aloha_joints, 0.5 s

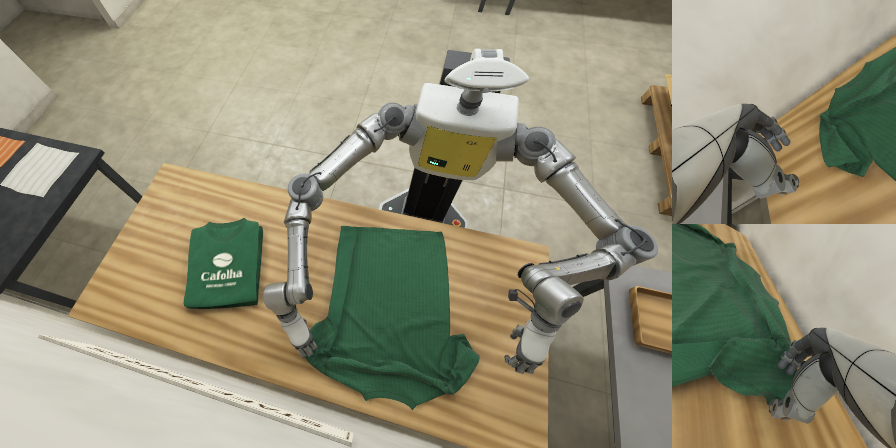R joints 68 50 -62 57 100 -53 -30, 818 -340 38, 0 0 -100, 74 68 0, 48, tips 13 19 134, 25 83 135, 7 83 136, -11 84 132. L joints 66 60 -49 107 61 -86 58, 702 256 203, -9 0 -100, -100 -2 9, 45, tips 14 -20 134, 25 -81 135, 6 -82 135, -12 -82 131. Torso joints 641. Base. Camera 939 -128 1220, -42 -18 -89, -28 96 -6
[1.148, 1.039, -0.855, 1.872, 1.067, -1.504, 1.008, 0.44, 0.014, -0.020, 0.134, 0.025, -0.081, 0.135, 0.006, -0.082, 0.135, -0.012, -0.082, 0.131, 1.183, 0.875, -1.089, 1.002, 1.742, -0.926, -0.516, 0.46, 0.013, 0.019, 0.134, 0.025, 0.083, 0.135, 0.007, 0.083, 0.136, -0.011, 0.084, 0.132, 0.641, 0.000, 0.000, 0.000]

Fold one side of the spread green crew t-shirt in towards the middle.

[1.148, 1.038, -0.855, 1.871, 1.067, -1.504, 1.007, 0.43, 0.013, -0.020, 0.134, 0.025, -0.081, 0.135, 0.007, -0.082, 0.135, -0.012, -0.082, 0.131, 1.156, 0.847, -1.082, 0.973, 1.733, -0.904, -0.541, 0.46, 0.013, 0.019, 0.134, 0.025, 0.083, 0.135, 0.007, 0.083, 0.136, -0.011, 0.084, 0.132, 0.641, 0.000, 0.000, 0.000]
